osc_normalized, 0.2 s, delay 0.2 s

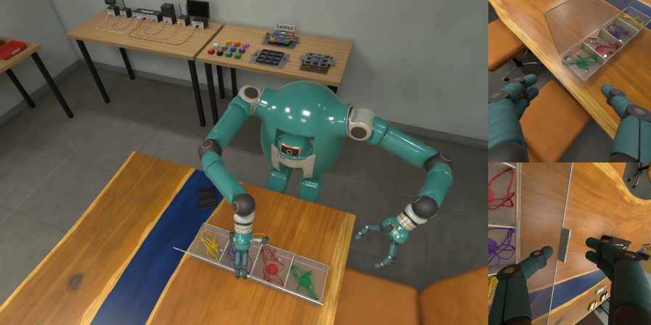R 687 -14 995, 54 16 -82, 79 23 57, 50, tips 0 -35 145, 12 32 147, -12 32 146. L 469 371 996, 50 -49 -71, -70 -71 -1, 98, tips 0 58 145, 12 -56 146, -12 -57 147. Base. Camera 1058 188 2017, -60 -28 -75, -37 93 -4

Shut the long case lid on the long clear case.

[-0.008, 0.000, -0.126, 0.000, 0.000, 0.000, 0.43, 0.000, 0.057, 0.000, 0.000, -0.026, 0.000, 0.000, -0.026, 0.000, 0.000, 0.000, 0.000, 0.000, 0.000, 0.000, -0.55, 0.000, 0.000, 0.000, 0.000, 0.000, 0.000, 0.000, 0.000, 0.000, 0.000, 0.000, 0.000]
